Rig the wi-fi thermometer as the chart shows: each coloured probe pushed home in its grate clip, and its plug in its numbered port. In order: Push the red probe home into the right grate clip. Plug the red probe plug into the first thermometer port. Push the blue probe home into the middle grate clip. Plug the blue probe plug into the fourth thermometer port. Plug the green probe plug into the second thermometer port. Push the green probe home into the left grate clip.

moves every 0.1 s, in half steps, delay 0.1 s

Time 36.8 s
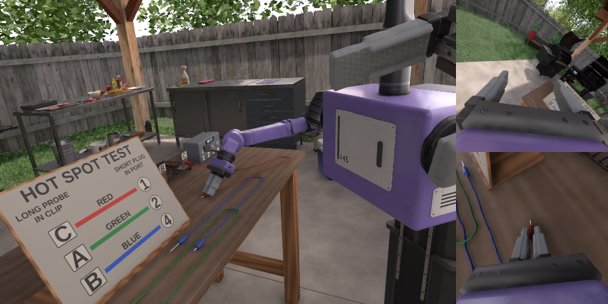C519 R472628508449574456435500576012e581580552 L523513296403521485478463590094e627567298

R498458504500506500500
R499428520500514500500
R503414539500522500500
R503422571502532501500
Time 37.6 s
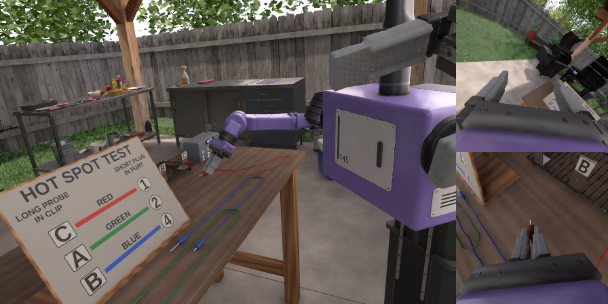C519 R472611523440574469455500589012e588580551 L523513296403521485478463590094e627567298

R509492630500548500500
R509494630502548501500
R511498631502548501500
R511502631502548501500
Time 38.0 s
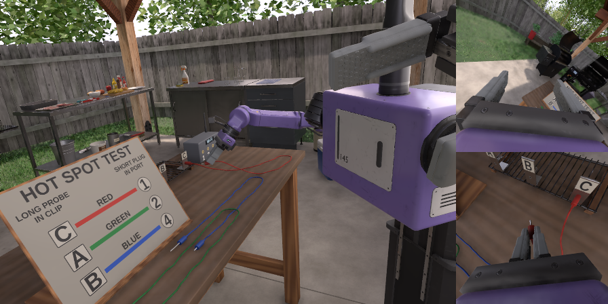C519 R473609544434574486480500598012e592581549 L523513296403521485478463590094e627567298

R512506629500548500500
R512512629500548500500
R513516627500548500500
R511524626502548501500
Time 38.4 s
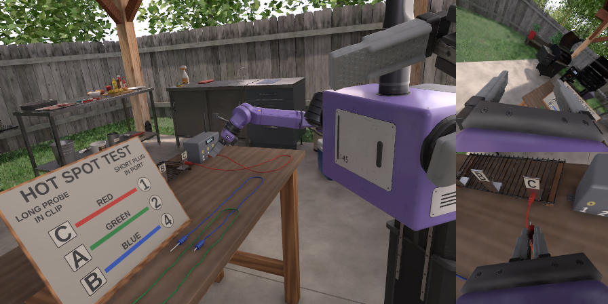C519 R475610565433574505507500600012e594581548 L523513296403521485478463590094e627567298

R510530623502548501500
R498532615503544499500
R487530603501538498500
R472518575503526499500
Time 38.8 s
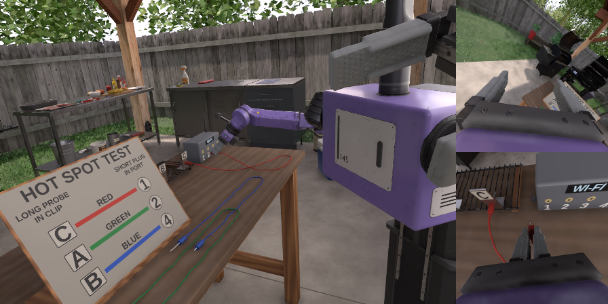C519 R476614586437574522533500594012e591582549 L523513296403521485478463590094e627567298

R467510548502516501500
R473502522
R485500508
R495498502500500500500
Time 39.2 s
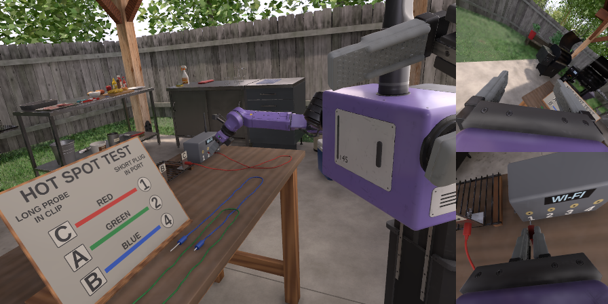C519 R472617596440574530544500590012e584582551 L523513296403521485478463590094e627567298

hold
hold
hold
R499500502499500497500
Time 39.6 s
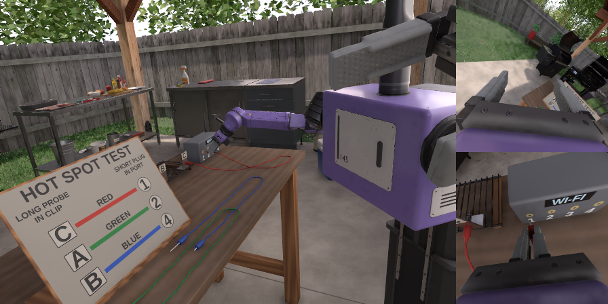C519 R471617596440574530545500590012e583581551 L523513296403521485478463590094e627567298

R497500501496500494500
R496500503495500488500
R495502502493500483500
R495502502491498482500
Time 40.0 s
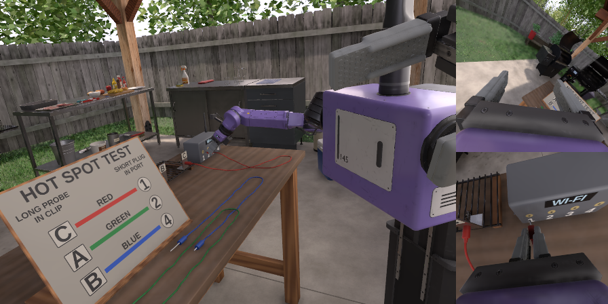C519 R471617597442576529545500590012e581580552 L523513296403521485478463590094e627567298

R495500502492498485500
R496500500494500490500
R495500502
R494500504499500497500
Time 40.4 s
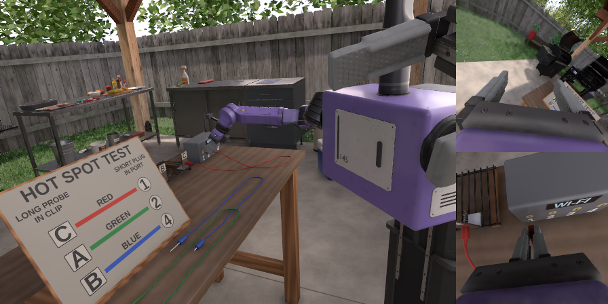C519 R470617597449582525544500590012e577576554 L523513296403521485478463590094e627567298

R490500506
R487498507
R486498506
R488498505
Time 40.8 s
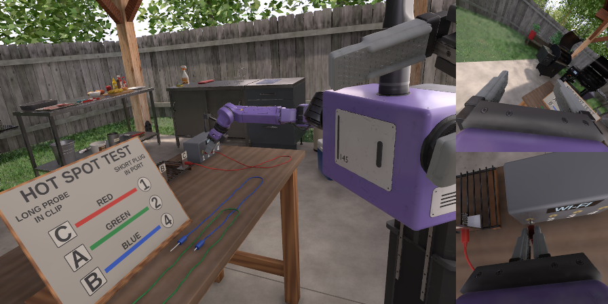C519 R469617598450583524544500590012e575575554 L523513296403521485478463590094e627567298

hold
R497502501500500500500
R497502501502500501500
hold
